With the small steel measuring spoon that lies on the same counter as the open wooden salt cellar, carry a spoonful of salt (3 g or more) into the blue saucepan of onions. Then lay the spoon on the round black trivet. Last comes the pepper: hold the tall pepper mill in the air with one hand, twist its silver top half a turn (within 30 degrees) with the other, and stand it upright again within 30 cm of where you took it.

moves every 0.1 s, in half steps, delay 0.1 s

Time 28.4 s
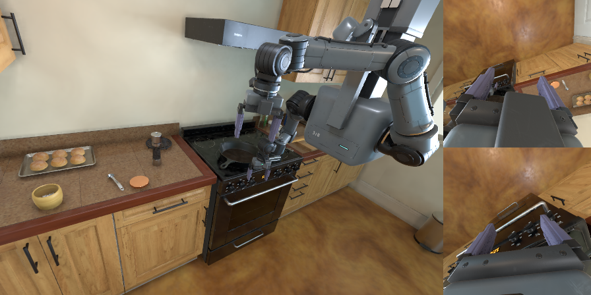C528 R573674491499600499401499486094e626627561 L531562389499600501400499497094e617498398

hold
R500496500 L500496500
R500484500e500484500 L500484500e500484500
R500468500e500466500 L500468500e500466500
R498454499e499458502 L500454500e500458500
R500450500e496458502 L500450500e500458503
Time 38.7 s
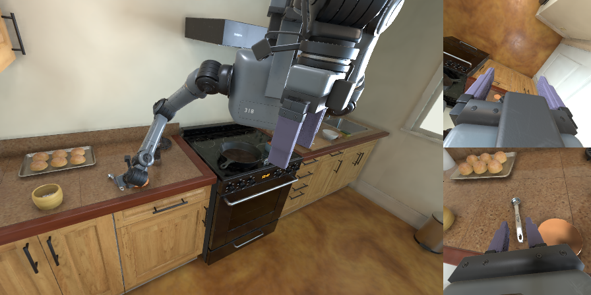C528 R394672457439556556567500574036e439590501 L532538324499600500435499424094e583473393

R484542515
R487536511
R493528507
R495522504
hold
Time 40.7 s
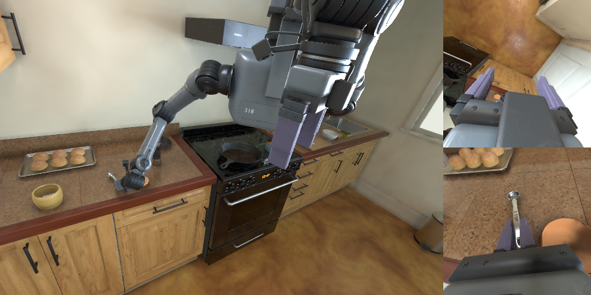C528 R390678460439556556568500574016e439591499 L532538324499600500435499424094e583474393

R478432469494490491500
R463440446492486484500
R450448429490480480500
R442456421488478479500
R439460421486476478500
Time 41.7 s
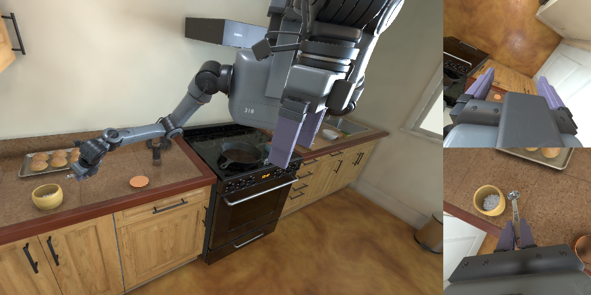C528 R364650427450583523539497592016e449607483 L532537324499600500435499424094e583473393

R453474449491484486500
R470484466494490491500
R486492485
hold
R502500501500500500500
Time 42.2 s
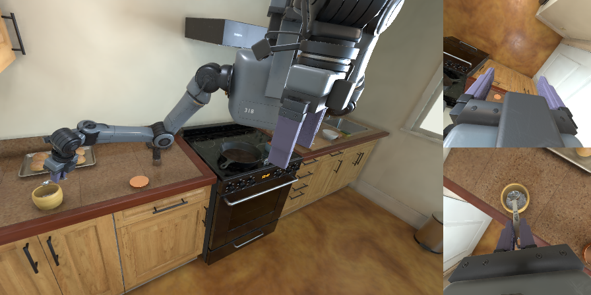C528 R354644415458590512527500596016e444606464 L532537324499600500435499424094e583473393

hold
R498500499
R497502500499500494500
R494502501497500488500
R493502500493502483500
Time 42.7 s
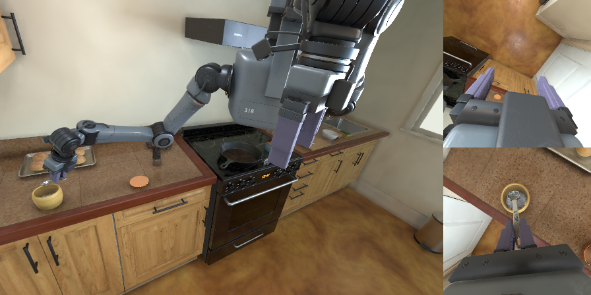C528 R353644415459591511527500596016e444606463 L532538324499600500435499424094e583473393

R492502501494502478500
R488506503494500471500
R483506503492502467500e468468445
R483508503491502469500e463462459
R488512503492500474500
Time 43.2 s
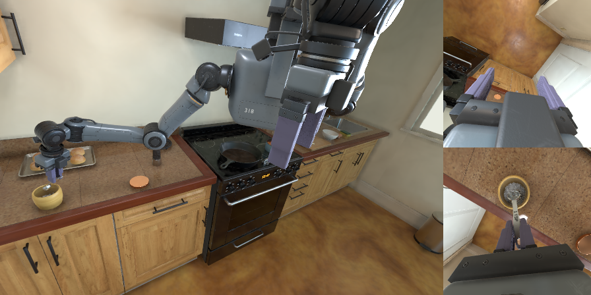C528 R350646416483598505528500596016e439602449 L532538324499600500435499424094e583473393

R490518503494500481500
R492524501496502485500
R494528501497502490500
R494528501498500496500
R497530500
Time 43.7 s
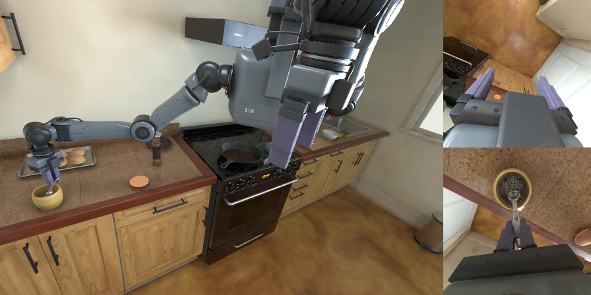C528 R348651416501600500529500596016e430592446 L532537324499600500435499424094e583473393

R499530502498500499500
R499530502
R497528500502500501500
R496522499504500508500
R494516501504500515500
